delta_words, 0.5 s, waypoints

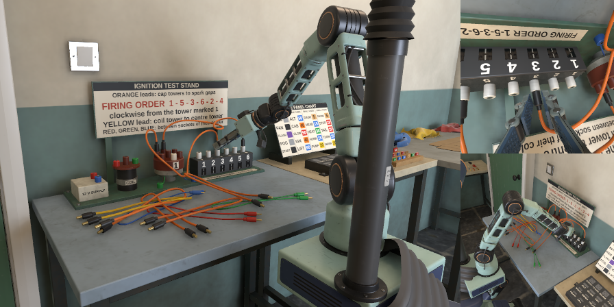R -31 272 1283, -69 56 47, -55 3 -84, 21. Base. Camera 387, 0 23 97, 100 -2 0

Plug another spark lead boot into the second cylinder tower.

R right 35 up 25 near 45 tipnear 7 cw 1 tipright 7 open 3
